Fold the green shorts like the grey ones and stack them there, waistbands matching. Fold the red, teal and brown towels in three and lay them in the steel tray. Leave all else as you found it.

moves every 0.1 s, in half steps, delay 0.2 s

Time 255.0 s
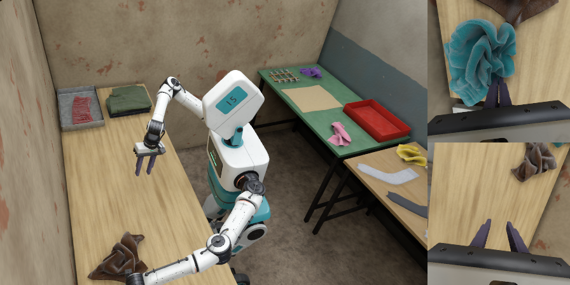C541 R450786507479597488416475451045e473716589 L462833361489599493582513555004e536757398

hold
hold
L502490500
L504472501
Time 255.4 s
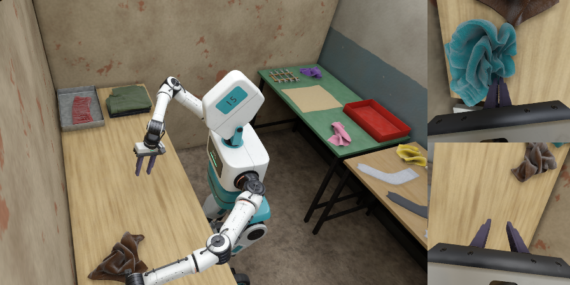C541 R450786507479597488416475451045e473716589 L462833361489599493582513555004e536757398

L506450501500498502500
L507432504499500504500
L511418505499500506500e530460487
L513410507
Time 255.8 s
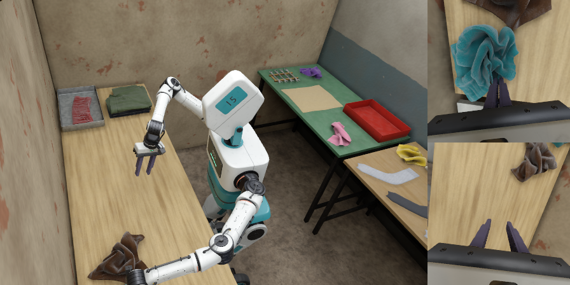C541 R450786507479597488416475451045e473716589 L462825362488599493582514556004e538754397

L516406510499500504500
L517408513499502504500
L519410513499502506500
L521410516497502503500
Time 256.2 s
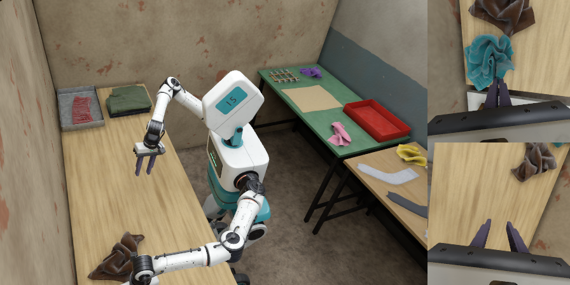C541 R450786507479597488416475451045e473716589 L465805363484598491582518555004e546746395

L522410518497502503500e523464500
L522410520499502504500
L522410520499502504500
R500500500498500500500 L524412521497502503500
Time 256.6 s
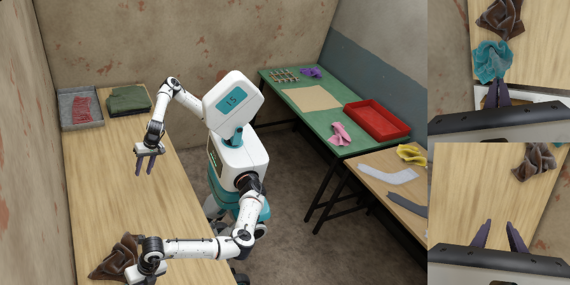C541 R450786507479597488416475451045e473716589 L470785367481598490582522553004e552740394

R501494504491500496500 L523412522497502503500
R502488509484500490503 L523412524499504504500
R502488509482500489500 L524412529499504504500e510466511
R502488509482500489500 L523414531499502504500e509464513
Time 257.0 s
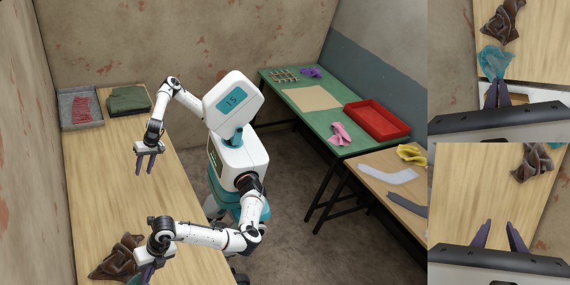C541 R450786507480597485416475452045e472717592 L475768371478597489582525552004e556734394

R502486507482500489500 L523416533499502504500e505466514
R502488509482500489500 L524416535499504504500e502464515
R502488509481500487500 L523418539499504504500e506460518
R502486509481500487500 L524420545499504504500e512452524
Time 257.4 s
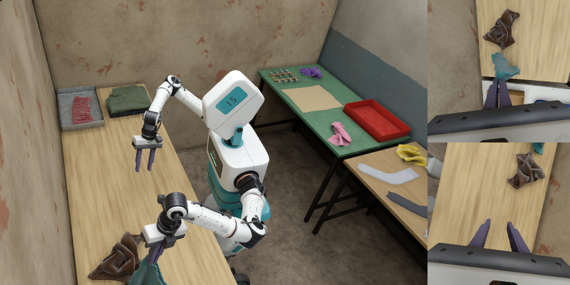C541 R450782509489595470414476456048e472721602 L481746379474596489582528549004e558726397

R501484511479498486500 L522426553497504503500e512454524
R503484511477498486500 L522432559e512458526
R501486511479500486500 L516440568498502501500e513456530
R502486509481500487503 L512446575500504502500e512456532
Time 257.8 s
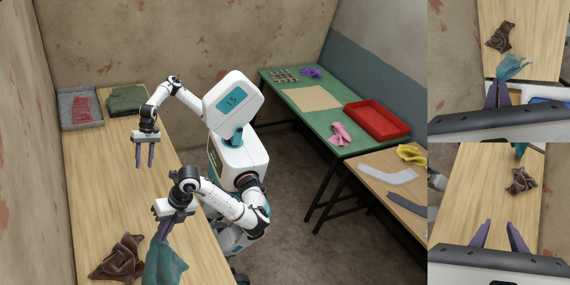C541 R451779511499589455412478459048e473727612 L486729390471595488583531547004e560717402

R502486509481500487500 L506452580500504502500e510458534
R502488509480500489500 L503458585499504504500e506462533
R502488509482500489500 L498464588e500466533
R502488509483500487500 L496472590498504501500e491468535
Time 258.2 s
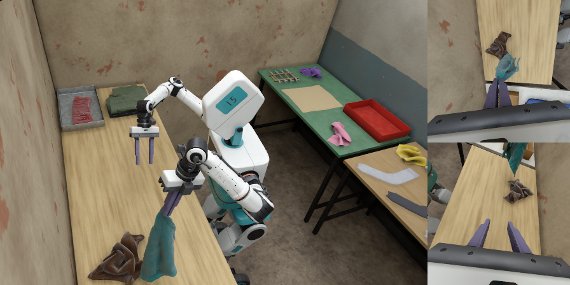C541 R451776513507581442410481462051e474734620 L488717406470595487583533545004e562707409

R500486506481500487500 L489480590e487472534
R502486509481498487500 L484486593500504500500e483474535
R504486509481498487500 L482494593500504500500e478476536
R502486509481500487500 L479500592500504500500e476480537
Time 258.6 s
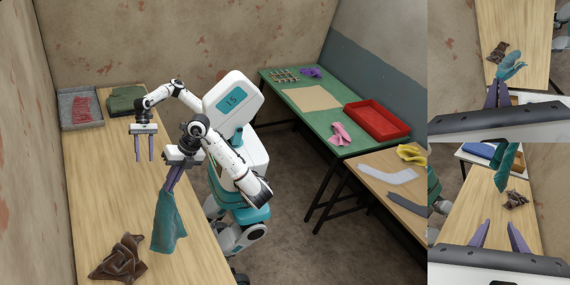C541 R452774515514572432408484464051e477739626 L487712424469594486584534542004e561700417

R502486509481500487500 L477502591500504500500e474480539
R502486509481498487500 L475502591500504500500e473480543
R502486509480498489500 L476502587
R500488508482498489500 L476504578500504502500
